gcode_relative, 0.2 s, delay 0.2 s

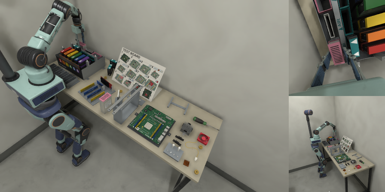R 590 309 149, 0 0 -100, -100 0 0, 48. Base. Camera -302 -895 1009, 61 31 -73, 55 -83 11

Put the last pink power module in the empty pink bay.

G91 G1 X-0.6 Y-1.9 Z27.6 A0.0 B-0.1 C0.5 S48.3
